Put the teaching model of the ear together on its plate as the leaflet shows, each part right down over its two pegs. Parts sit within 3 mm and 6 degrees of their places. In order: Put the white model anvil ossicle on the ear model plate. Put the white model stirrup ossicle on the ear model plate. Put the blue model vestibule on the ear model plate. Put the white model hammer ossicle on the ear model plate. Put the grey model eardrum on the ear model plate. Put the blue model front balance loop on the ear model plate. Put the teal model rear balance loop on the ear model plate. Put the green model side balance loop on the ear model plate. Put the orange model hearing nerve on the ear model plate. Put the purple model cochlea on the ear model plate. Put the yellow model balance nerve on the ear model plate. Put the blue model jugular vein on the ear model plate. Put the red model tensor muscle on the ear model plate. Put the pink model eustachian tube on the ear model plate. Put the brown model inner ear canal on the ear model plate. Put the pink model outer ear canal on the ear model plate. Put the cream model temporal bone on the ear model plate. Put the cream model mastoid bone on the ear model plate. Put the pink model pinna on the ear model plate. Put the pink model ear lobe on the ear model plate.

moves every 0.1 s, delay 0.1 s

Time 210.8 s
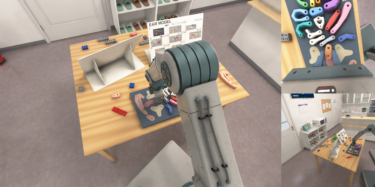C558 R527680357520598504522500402025e526554301 E548558

R500509499
R500513500
R500512500
R500510500
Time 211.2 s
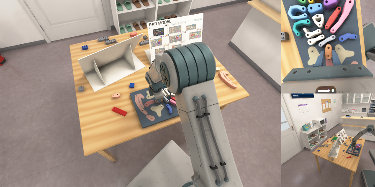C558 R527684356519598504523500403025e526556302 E548558

R500509500
R501508500
hold
hold
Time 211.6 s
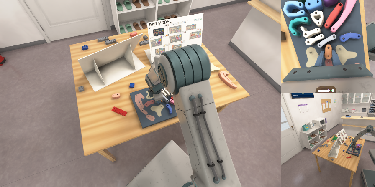C558 R527688356519598505523500403025e525558304 E548558

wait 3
R501500499
hold
hold
R501500500499500500510
R501500500499500500509
R500498500
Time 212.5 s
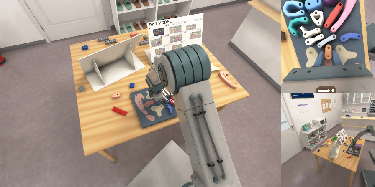C558 R527688356519598504523500403036e526559304 E548558

R500489499
R501479498501500500500
R506475491501499501500
R513476482500498501509
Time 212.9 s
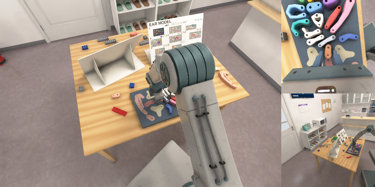C558 R527683356519598504523500403034e526555302 E548558

R523484470499496503500
R530492459498494505500
R533497454497492507500
R533498453497491507500
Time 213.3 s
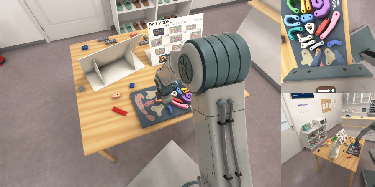C558 R537676344514599504529500404043e535544295 E548558

R534498453497491507500
R533498454497492506500
R531498457497493505500
R527499462498495504500
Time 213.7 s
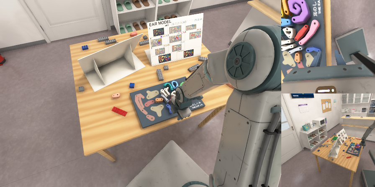C558 R551675324504600502541500409043e553536289 E548558

R521499471499497503500
R515499479
R508500489
hold
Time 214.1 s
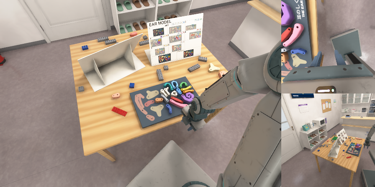C558 R561675311500600500546501411043e564533283 E548558

hold
hold
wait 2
E493500
E472500
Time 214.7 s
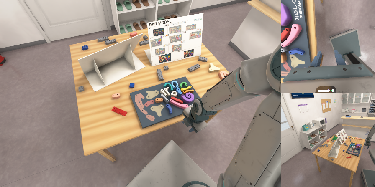C558 R562675310500600500546500411043e564533283 E548558

E440500
E406500
E378500
E361500
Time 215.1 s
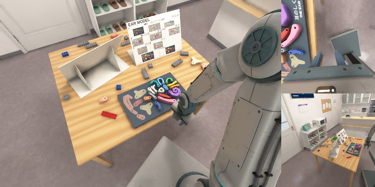C558 R545675321500600500563500422043e552533295 E536558

E355500
E363500
E382500
E413500
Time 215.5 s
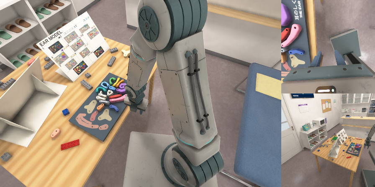C558 R488675330500600500596500472043e509533313 E502558

E449500
hold
hold
hold
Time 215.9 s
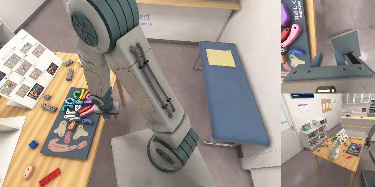C558 R460675321500600500600500501043e485533311 E485558

hold
hold
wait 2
B497500497
B492500491
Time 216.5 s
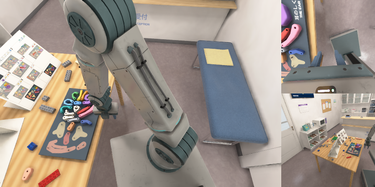C558 R459675321500600500600500502043e484533311 E484558

B487500484
B482500478
B477501473
R501499500 B472501468
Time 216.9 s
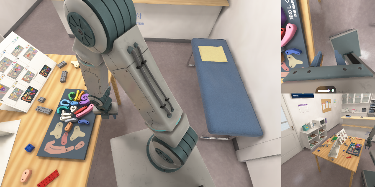C558 R459675321500600500600500502043e484533311 E484558

B468501463
B464501459
B459502452
B454502447
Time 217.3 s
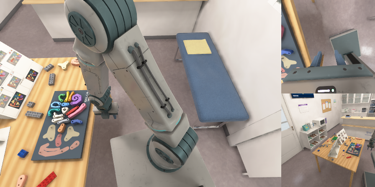C558 R459675321500600500600500502043e483533312 E484558

B450503443
R500500500 B447503440
B444503436
B441504433
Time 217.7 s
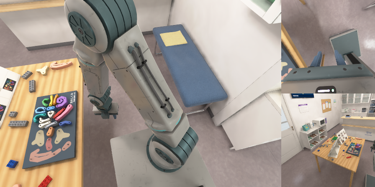C558 R459675321500600500600500502043e483533313 E484558

B438504428
R501500500 B435505426
B432505424
B430505421
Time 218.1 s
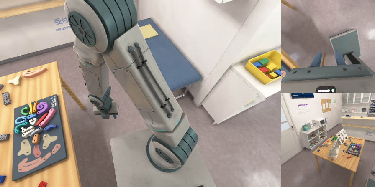C558 R459675321500600500600500502043e482533313 E484558

B429506420
B427506417
B426506417
B426506417
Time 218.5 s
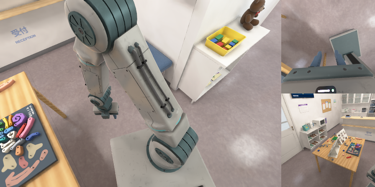C558 R459675321500600500600500502043e482533313 E484558

B426507416
B425507415
B426507417
B427506419
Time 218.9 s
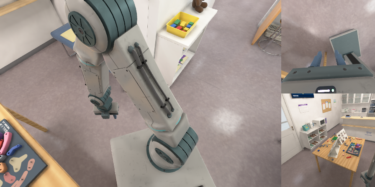C558 R459675321500600500600500502043e482533313 E484558

B428506420
B429506421
B430506421
B433506425
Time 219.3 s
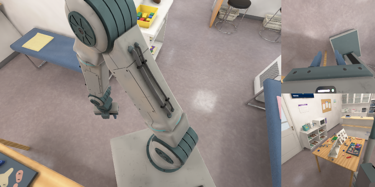C558 R459675321500600500600500502043e482533313 E484558

B435505428
B438505432
B441505435
B444504439
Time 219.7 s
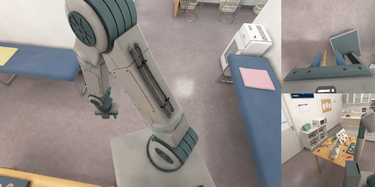C558 R459675321500600500600500502043e482533313 E484558

B448504445
B452503449
R499500500 B456503453
B459502459
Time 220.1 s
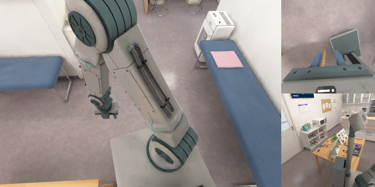C558 R459675321500600500600500502043e483533313 E484558

B464502465
B468502470
B473501475
R500500500 B478501482
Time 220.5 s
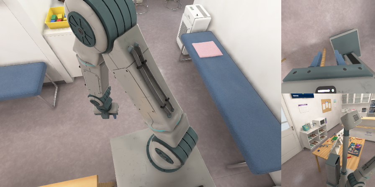C558 R459675321500600500600500502043e484533312 E484558

B483501488
B488501490
R500500500 B493500494
B497500498
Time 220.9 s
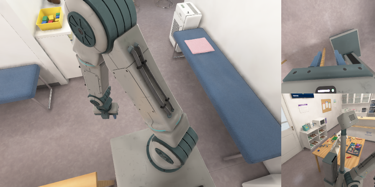C558 R459675321500600500600500502043e484533311 E484558

B496500501
B489500503
B481500507
B473500514
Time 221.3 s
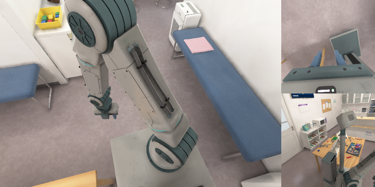C558 R459675321500600500600500502043e484533311 E484558

B465500521
B458499526
B453498529
B448498531
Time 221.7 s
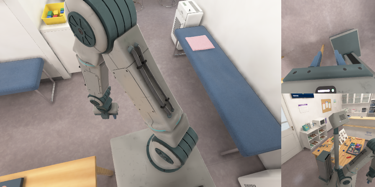C558 R459675321500600500600500502043e484533314 E484558

B442497530
B438497531
B434497531
R500500500 B432496531
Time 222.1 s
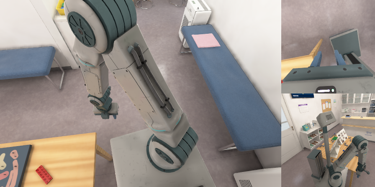C558 R459675321500600500600500502043e484533315 E484558

B430496531
B428496530
B428496527
B429497527
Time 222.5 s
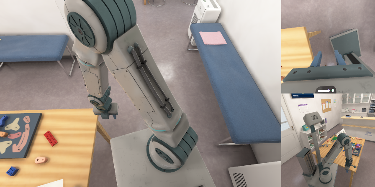C558 R459675321500600500600500502043e484533315 E484558

B430497525
B432497524
B436497524
B440497522
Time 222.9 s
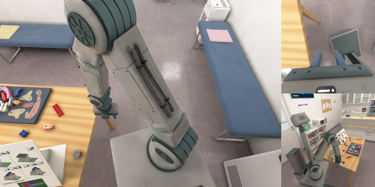C558 R459675321500600500600500502043e484533315 E484558

B445498519
B450498517
B456498515
B462498513
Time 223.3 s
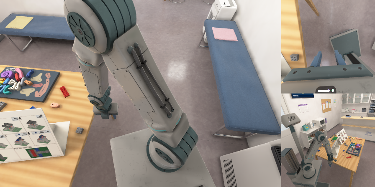C558 R459675321500600500600500502043e484533314 E484558

B469499509
B476499505
B484499502
B492499500
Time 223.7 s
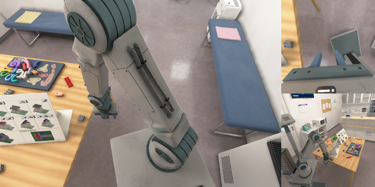C558 R459675321500600500600500502043e484533312 E484558

hold
hold
hold
hold
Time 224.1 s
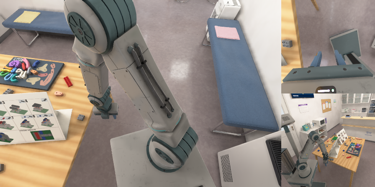C558 R459675321500600500600500502043e485533311 E484558

B500500500
B501500502
B502500507
B504500515
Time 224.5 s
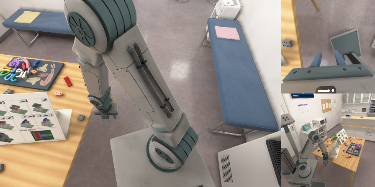C558 R459675321500600500600500502043e485533311 E484558

B507500522
B509500529
B510500535
B511501540
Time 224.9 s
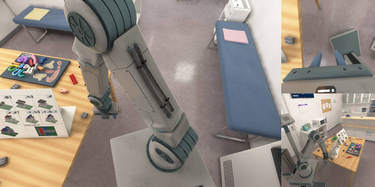C558 R459675321500600500600500502043e485533311 E484558

B513501544
R500500500 B516501549
B517501555
B518501561
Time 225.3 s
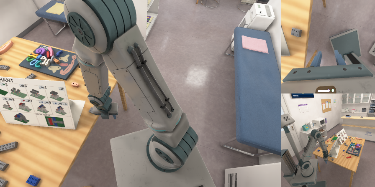C558 R459675321500600500600500502043e486533311 E484558

R499500499 B520501565
B521502569
B522502574
B524502577
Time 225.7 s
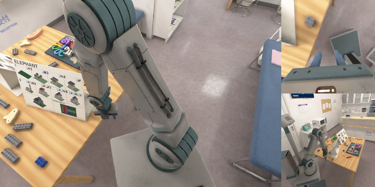C558 R459675321500600500600500502043e486533311 E484558

B525502579
B525503583
B526503586
B527503586
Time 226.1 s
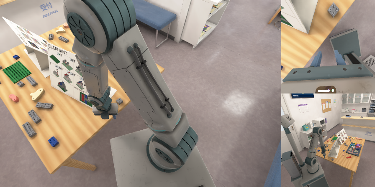C558 R459675321500600500600500502043e486533311 E484558

B528503585
B528503587
B528503588
B528504588
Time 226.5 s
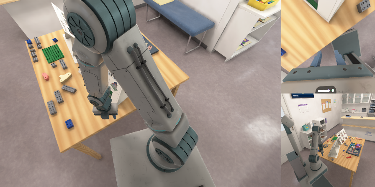C558 R459675321500600500600500502043e486533311 E484558

B528504587
B528504584
B527503581
B527503581
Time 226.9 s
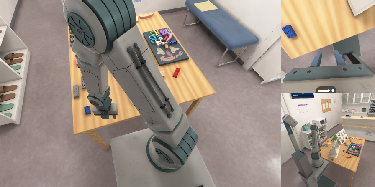C558 R459675321500600500600500502043e486533311 E484558

B527503581
B526503580
B525503576
B524503574
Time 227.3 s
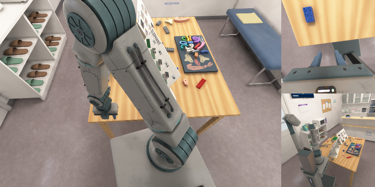C558 R459675321500600500600500502043e486533311 E484558

B524503571
B523503568
B521503564
B519503560
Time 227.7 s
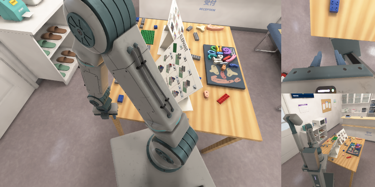C558 R459675321500600500600500502043e486533311 E484558

B518503556
B517502551
B516502546
B514502541
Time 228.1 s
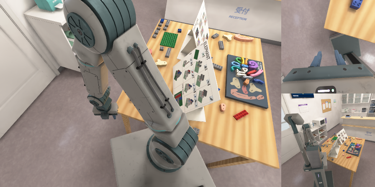C558 R459675321500600500600500502043e485533311 E484558

R501500500 B512502538
B510502532
B509502527
B507502522
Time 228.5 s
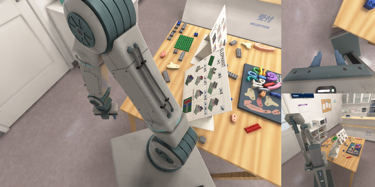C558 R459675321500600500600500502043e485533311 E484558

B505502517
R501499501 B504502512
B502502507
R500500500
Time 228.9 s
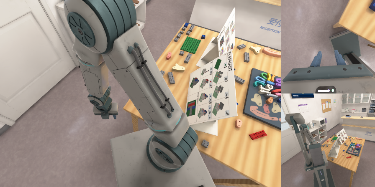C558 R459675321500600500600500502043e485533311 E484558

hold
hold
hold
R507500510 B500500500
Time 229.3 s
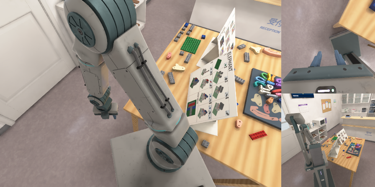C558 R459675321500600500600500502043e485533311 E484558

R515500521
R525500534500501500500
R532501544501502500500
R536501549501503500500
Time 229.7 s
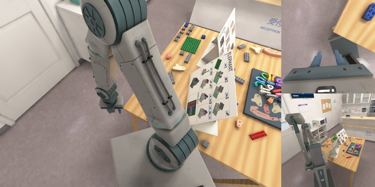C558 R467675332500600500600500501043e489533317 E484558

R537501551502505500500
R537500552503506500500
R537500552503507500500
R537501552503507499500
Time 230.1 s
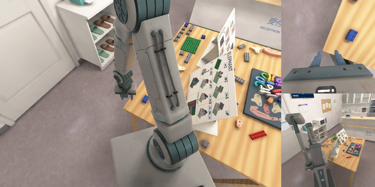C558 R482675355500600503600500494043e502534328 E484558

R537501552503507499500
R537501552503507499500
R537501552503507499500
R537501552504507500500
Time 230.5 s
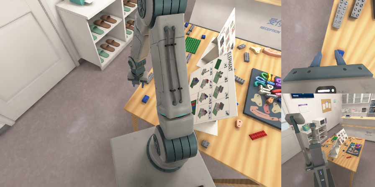C558 R498676378501600507599500483043e513538337 E484558

R537500552504507500500
R537500551503507499500e525516518
R537501551503507499500
R537501552503507499500
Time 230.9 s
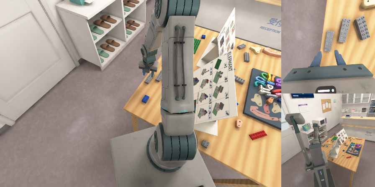C558 R514676400503599511596500473043e524544345 E484558

R537500552503507499500
R537501552503507498500
R537501552503507498500
R537501552503507499500
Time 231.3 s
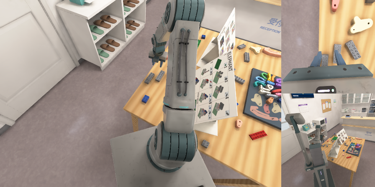C558 R530676423506599514593500463043e533554353 E484558

R538501552503506499500
R537501551503505499500
R535502550503504499500
R531507545502503499500
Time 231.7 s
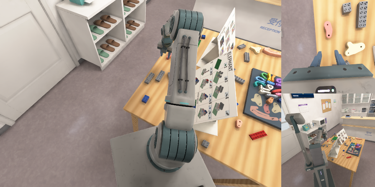C558 R546677446508598517589500455043e540568362 E484558

R525512536
R515516523
R507516511
R502510504
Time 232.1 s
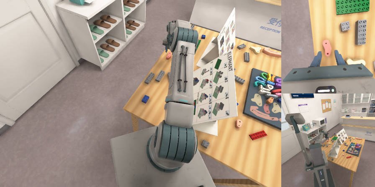C558 R555682459509598518588500453043e544588368 E484558

hold
R500500500
hold
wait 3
R499500499
